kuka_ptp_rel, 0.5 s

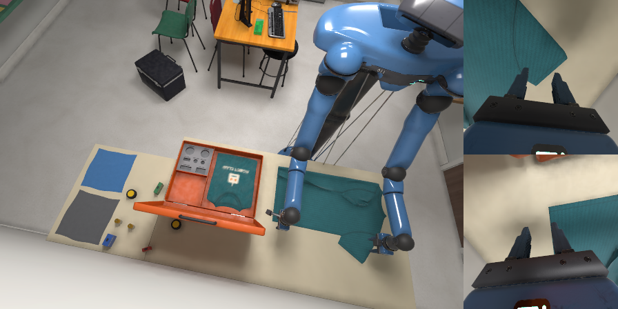R joints 4 26 68 0 -95 -94, 591 -254 135, -1 0 -100, -100 0 1, 42. L joints 3 30 62 0 -92 -93, 612 246 136, 0 0 -100, 100 0 0, 48. Torso joints 815. Base. Camera 837 -538 1377, -43 -3 -90, -18 98 5

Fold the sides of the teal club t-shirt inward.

R: PTP_REL {A1 -1.24, A2 -2.68, A3 -6.54, A4 0.26, A5 9.72, A6 1.26}
R: GRIP(36.4)
L: PTP_REL {A1 1.06, A2 1.12, A3 -12.04, A4 -0.04, A5 10.83, A6 -1.06}
L: GRIP(45.4)
